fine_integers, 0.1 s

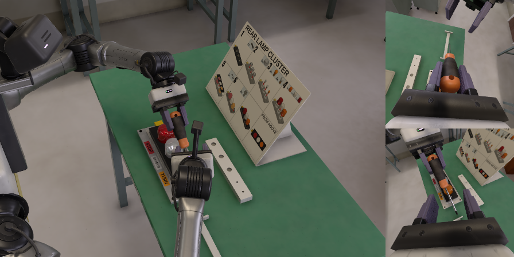R 505 -136 1111, 36 82 -44, 93 -36 8, 54. L 519 -7 1093, -1 -82 -58, -100 1 0, 31. Base. Camera 171 -854 1979, 30 65 -70, 91 -41 1
50480,-13637,111093,-18550,-13341,-12259,5444,51919,-669,109274,16351,-16546,8435,3132,0,0,0

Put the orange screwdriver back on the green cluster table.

50720,-9022,111315,-16278,-14861,-12024,5444,51973,-643,108316,16338,-16552,8462,0,-1,21,0
